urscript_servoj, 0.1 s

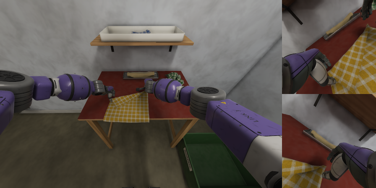R joints 78 10 -97 50 19 -40 82, 672 -47 61, 29 0 -96, 96 -1 29, 43, tips 15 18 125, 21 75 126, 4 75 126, -13 76 123. L joints 94 36 -122 73 49 -30 73, 587 221 44, 0 0 -100, -100 1 0, 42, tips 15 -18 125, 21 -75 126, 4 -75 126, -13 -77 123. Torso joints 525. Base. Head 0 46. Camera 102 0 582, 70 0 -72, 0 -100 0
servoj([1.3612, 0.1792, -1.6889, 0.8677, 0.3307, -0.6955, 1.4327]) # right
rq_move(142) # right
set_thumb([0.015, 0.018, 0.125]) # right
set_index([0.021, 0.075, 0.126]) # right
set_middle([0.004, 0.075, 0.126]) # right
set_ring([-0.013, 0.076, 0.123]) # right
servoj([1.6337, 0.6279, -2.1341, 1.2813, 0.8540, -0.5261, 1.2702]) # left
rq_move(143) # left
set_thumb([0.015, -0.018, 0.125]) # left
set_index([0.021, -0.075, 0.126]) # left
set_middle([0.004, -0.075, 0.126]) # left
set_ring([-0.013, -0.077, 0.123]) # left
set_torso([0.525])
set_base([0.000, 0.000, 0.0000])
set_head([-0.0010, 0.7985])

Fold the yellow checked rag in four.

servoj([1.3706, 0.2190, -1.6799, 0.9603, 0.2873, -0.7456, 1.4664]) # right
rq_move(112) # right
set_thumb([0.015, 0.013, 0.124]) # right
set_index([0.021, 0.081, 0.126]) # right
set_middle([0.004, 0.080, 0.125]) # right
set_ring([-0.012, 0.080, 0.122]) # right
servoj([1.6398, 0.6666, -2.1057, 1.3444, 0.7616, -0.5551, 1.3294]) # left
rq_move(113) # left
set_thumb([0.015, -0.013, 0.124]) # left
set_index([0.021, -0.081, 0.126]) # left
set_middle([0.004, -0.080, 0.125]) # left
set_ring([-0.012, -0.082, 0.121]) # left
